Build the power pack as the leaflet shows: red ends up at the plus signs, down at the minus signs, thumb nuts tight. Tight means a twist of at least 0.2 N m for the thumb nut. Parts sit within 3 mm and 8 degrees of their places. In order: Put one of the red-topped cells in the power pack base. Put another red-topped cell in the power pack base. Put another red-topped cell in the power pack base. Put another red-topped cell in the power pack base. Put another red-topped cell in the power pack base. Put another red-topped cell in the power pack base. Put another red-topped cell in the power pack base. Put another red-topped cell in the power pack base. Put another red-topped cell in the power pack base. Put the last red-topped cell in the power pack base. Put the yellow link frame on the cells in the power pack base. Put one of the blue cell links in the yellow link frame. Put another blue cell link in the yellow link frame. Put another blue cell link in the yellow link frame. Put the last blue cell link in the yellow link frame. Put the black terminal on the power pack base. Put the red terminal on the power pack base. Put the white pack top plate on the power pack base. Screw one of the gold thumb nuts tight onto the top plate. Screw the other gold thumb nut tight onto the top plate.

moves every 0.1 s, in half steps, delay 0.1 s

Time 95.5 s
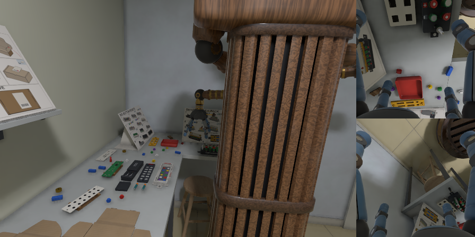C514 R690569557500600500400500508195t500390679i609500679m500609679r391500679e767479490 L543607594500600500556500417171t500596683i616500676m500406684r384500676e624521532

hold
hold
hold
L483500506501498499500t500489500i494500500m500506500r506500500
L468500517501494499500t500488500i489500500m500512500r512500500
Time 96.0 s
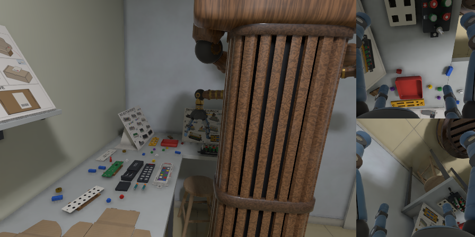C514 R690569557500600500400500508195t500390679i609500679m500609679r391500679e767479490 L543607594500600500556500417195t500609679i610500679m500391679r390500679e624521532

L452500529500488500500t500490499i489500500m500512500r512500500
L438498538500484500500t500494500i489500500m500511500r512500500
L428498546500482500500t500495500i489500500m500512500r512500500e449498570
L426500549500482500500t500495500i489500500m500512500r512500500e445494572
L424498550503482500500t500494500i489500500m500512500r512500500e442494569
